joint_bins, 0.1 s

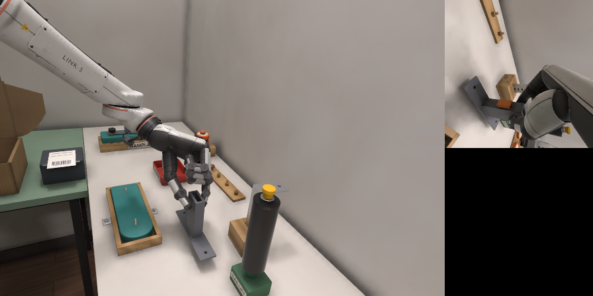R joints -9 15 115 -89 64 41, 596 -124 122, -22 -67 -71, 95 -31 -1, 5, tips 22 47 176, 22 86 178, 9 62 94, -14 58 83, -30 58 75. Torso joints 378. Base. Camera 252 -506 494, 68 62 -40, 70 -71 10

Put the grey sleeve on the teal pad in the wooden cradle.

126 130 118 133 153 119 0 128 128 128 128 128 128 128 129 127 128 128 128 128 128 128 128 128 128 128
